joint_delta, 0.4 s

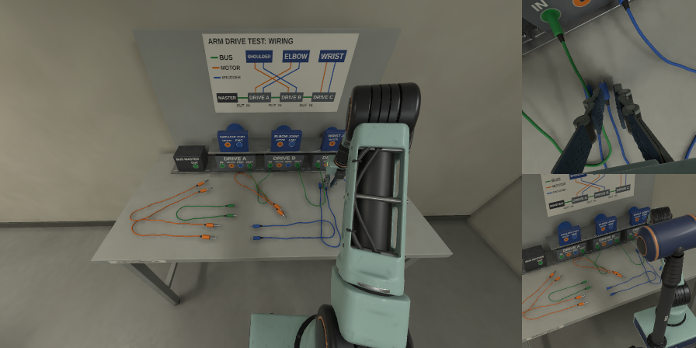R joints 7 44 -13 92 23 30 -27, 633 -158 42, 29 -4 -96, -11 -99 0, 18. Torso joints 321. Base. Camera 4 139 663, 74 3 -67, 4 -100 0

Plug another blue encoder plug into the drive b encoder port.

R492503500504501491507499 B500500500
